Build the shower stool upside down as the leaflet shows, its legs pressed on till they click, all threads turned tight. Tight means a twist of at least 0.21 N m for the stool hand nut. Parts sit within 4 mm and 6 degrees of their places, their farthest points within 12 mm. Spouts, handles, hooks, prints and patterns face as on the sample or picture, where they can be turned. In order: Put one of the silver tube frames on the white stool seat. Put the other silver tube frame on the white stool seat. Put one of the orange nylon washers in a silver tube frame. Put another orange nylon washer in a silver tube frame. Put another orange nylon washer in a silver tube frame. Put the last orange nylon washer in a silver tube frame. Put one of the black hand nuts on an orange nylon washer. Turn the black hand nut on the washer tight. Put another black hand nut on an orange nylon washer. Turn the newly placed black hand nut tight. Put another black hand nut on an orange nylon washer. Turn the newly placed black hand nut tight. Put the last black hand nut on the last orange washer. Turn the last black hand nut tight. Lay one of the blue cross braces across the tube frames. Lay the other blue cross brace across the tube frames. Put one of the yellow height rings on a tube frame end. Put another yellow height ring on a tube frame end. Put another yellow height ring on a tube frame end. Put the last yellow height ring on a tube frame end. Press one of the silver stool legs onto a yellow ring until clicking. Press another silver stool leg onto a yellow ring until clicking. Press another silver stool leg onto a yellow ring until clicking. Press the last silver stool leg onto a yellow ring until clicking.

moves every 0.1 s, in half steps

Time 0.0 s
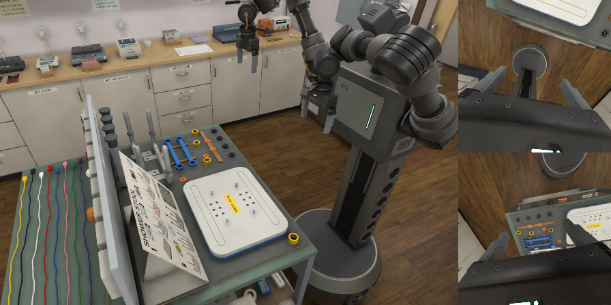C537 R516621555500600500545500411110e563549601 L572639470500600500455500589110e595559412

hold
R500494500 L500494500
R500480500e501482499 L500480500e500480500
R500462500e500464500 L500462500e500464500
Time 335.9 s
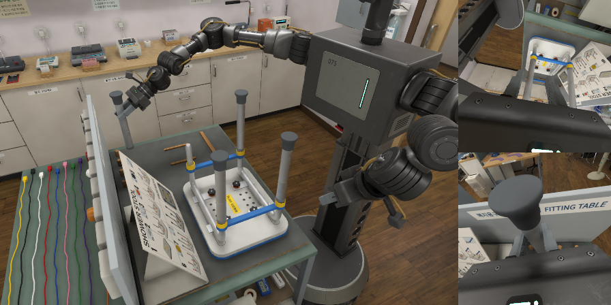C537 R392644496429550450442500582029e482590574 L559632376476582553409500459045e640569338

R587428453500480500500
R592430451500480500500
R592430451500478500500e516466523
R592432451499478499500e513464515
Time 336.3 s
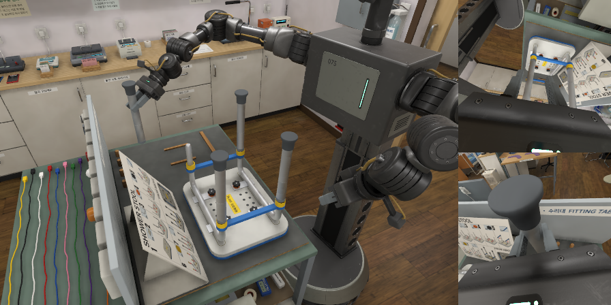C537 R409631487437550441432500573029e485583581 L559632376477582553409500459045e640570338

R593434453499478499500
R595434451500480500500
R595436451500480500500
R597438448500480500500
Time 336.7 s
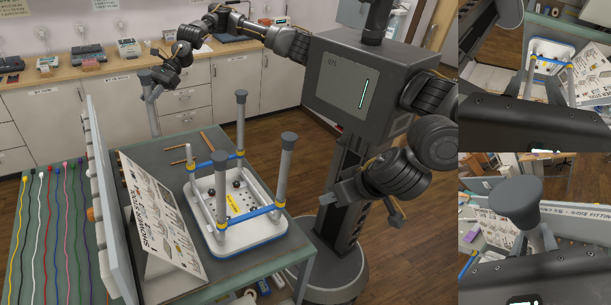C537 R427618478445550433422500563029e487577583 L559632376476582553409500459045e640570338

R600444448500478500500
R603456448500478500500e502466486
R603470448500480500500e501466482
R592494454500482500500
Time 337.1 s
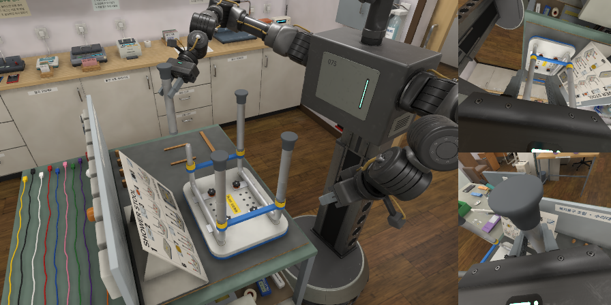C537 R448609467455550426414500551029e488571581 L559632376476582553409500459045e640570338

R576518462501484499500
R546536477500488497500
R519540491
R503530500
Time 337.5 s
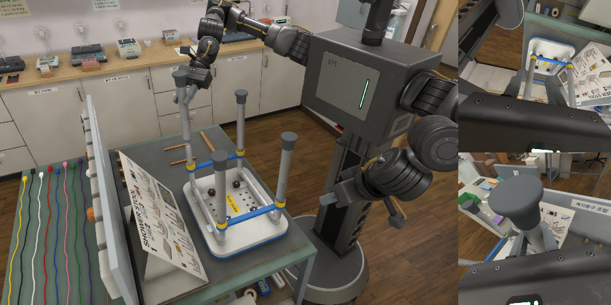C537 R458615462462551423410500545029e486572578 L559632376476582553409500459045e640570338

R501514501
hold
hold
hold
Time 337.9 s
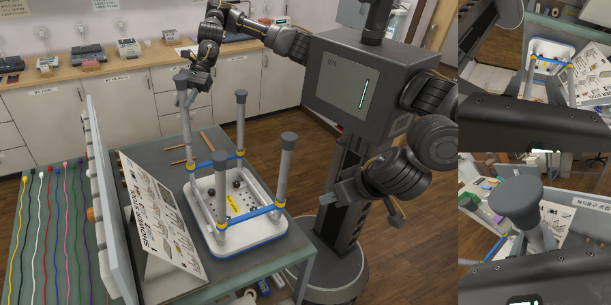C537 R458617462462550423410500544029e486574578 L559632376476582553409500459045e640570338

hold
hold
hold
hold
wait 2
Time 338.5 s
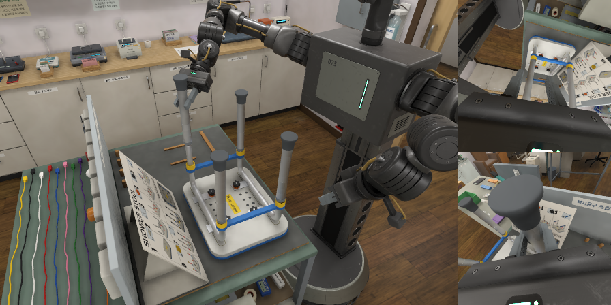C537 R458616462462550423410500544029e486574578 L559632376476582553409500459045e640570338

R501502501
R500506503
R501510501
R500510500
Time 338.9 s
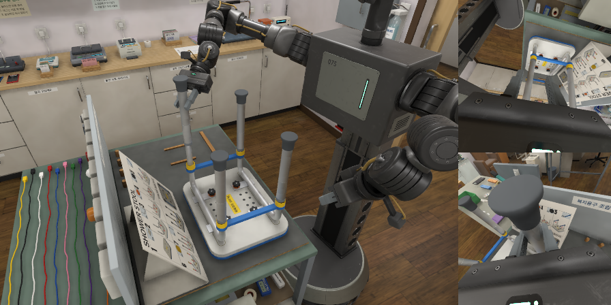C537 R458618462462550423410500544029e486574578 L559632376476582553409500459045e640570338

R500512500
R500512500
R501512501
R501510501
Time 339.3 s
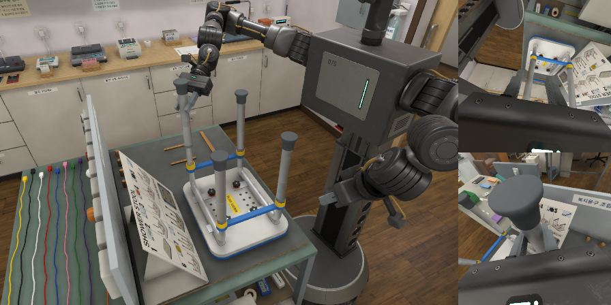C537 R458620462462550423410500544029e486576578 L559632376476582553409500459045e640570338

R501508501
R500504500
hold
hold
hold
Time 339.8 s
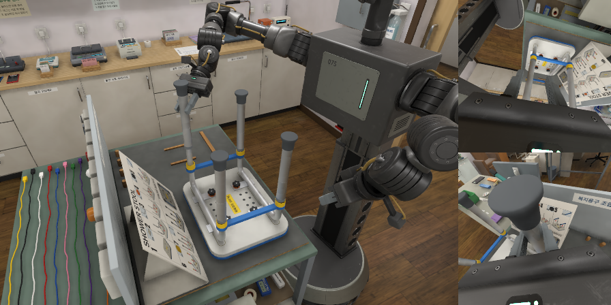C537 R458621462462550423410500544029e485576578 L559632376476582553409500459045e640570338

R500520500
R500544500
R501564501e493532499
R500566500e493534499
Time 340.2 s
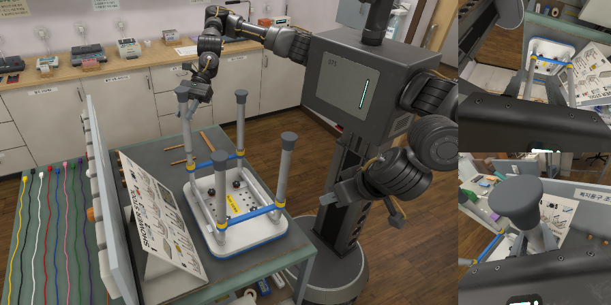C537 R458628462462551423410500545029e484580578 L559632376476582553409500459045e640570338

R501562501e494532500
R501552501e494530497
R503540500e496522496
R500530500e497516497
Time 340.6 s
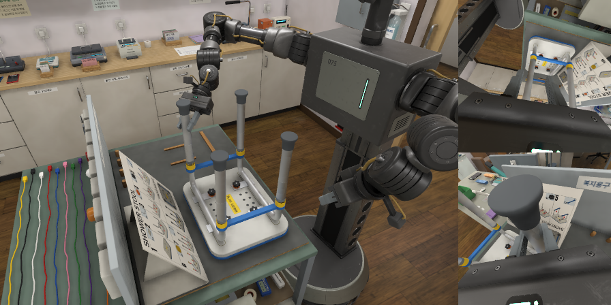C537 R458639462462550423410500545029e483586577 L559632376476582553409500459045e640570338

R500526500
R501528501500498500500
R501530501
hold
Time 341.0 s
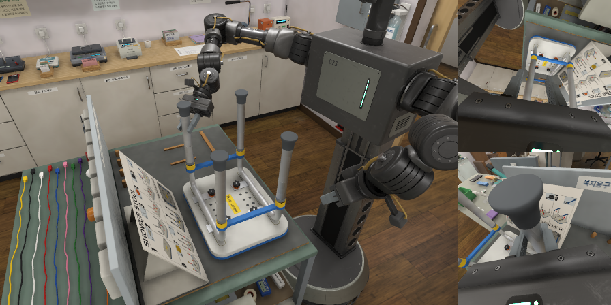C537 R458640462461548421410500544029e483588578 L559632376476582552409500459045e640570338

hold
hold
hold
R501514499
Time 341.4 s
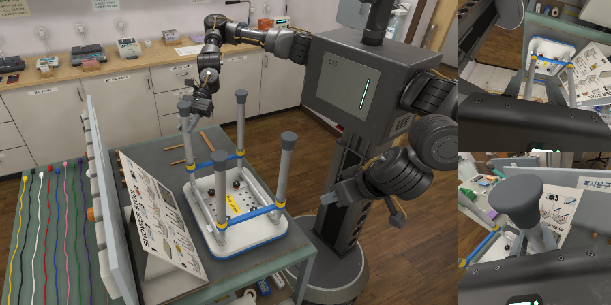C537 R458640462461548421410500544029e483588578 L559632376476582552409500459045e640570338

R501500499
R501496499
hold
hold
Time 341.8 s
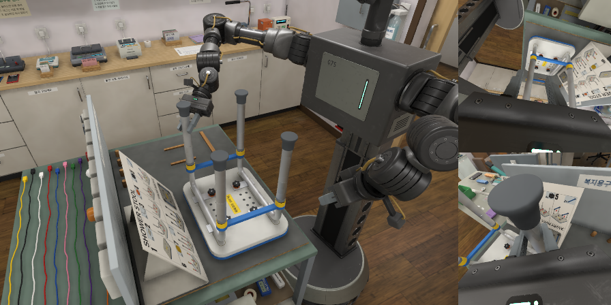C537 R458640462462550422410500544029e483587578 L559632376477582553409500459045e640570338

hold
hold
R501498499
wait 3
R500500500500500500519
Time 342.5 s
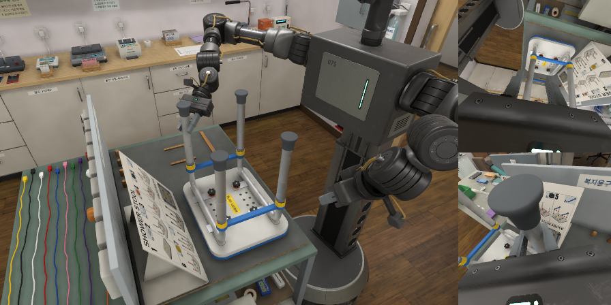C537 R458640462462550422410500544029e483587578 L559632376476582553409500459045e640570338

hold
hold
hold
R505500510
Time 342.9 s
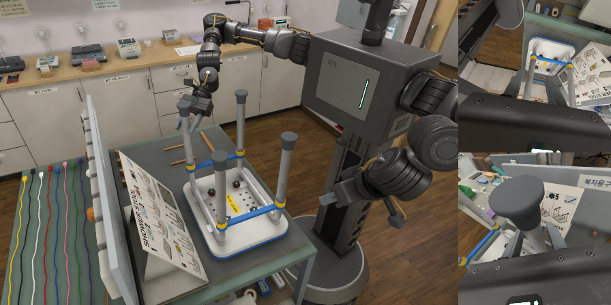C537 R458640462462550422410500544048e483587578 L559632376476582553409500459045e640570338

R517498532
R530490558
R540476581
R543466583
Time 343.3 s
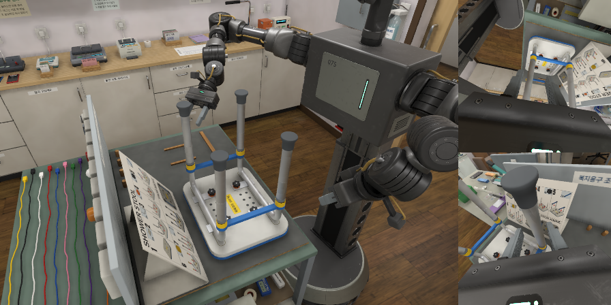C537 R464637474462550422410500544048e489588588 L559632376476582553409500459045e640570338

R535462571
R524470550
R511484524
hold
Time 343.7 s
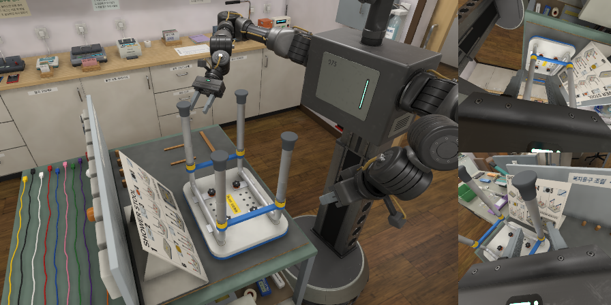C537 R468632483462550422410500544048e497589600 L559632376476582553409500459045e640570338

hold
hold
hold
hold
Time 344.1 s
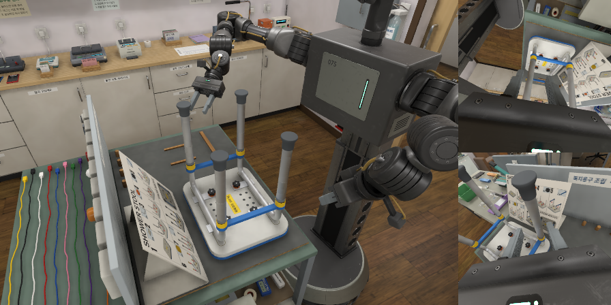C537 R468632483462550422410500544048e497589600 L559632376476582553409500459045e640570338

hold
hold
hold
hold
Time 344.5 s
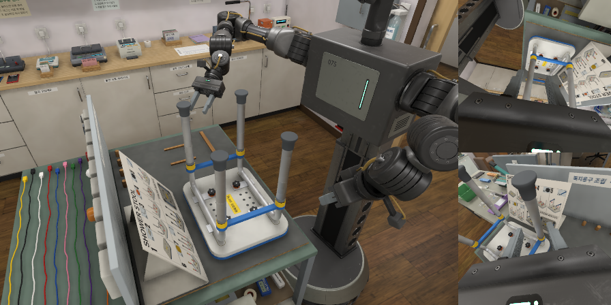C537 R468632483462550422410500544048e497589600 L559632376476582553409500459045e640570338

hold
hold
hold
hold
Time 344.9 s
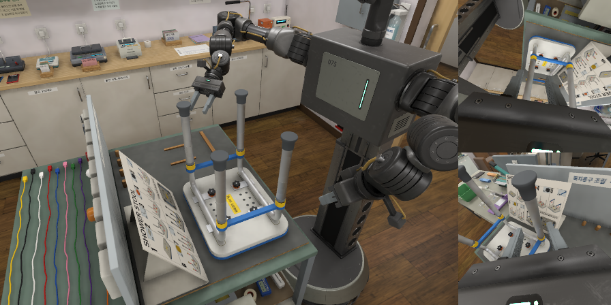C537 R468632483462550422410500544048e497589600 L559632376476582553409500459045e640570338

done
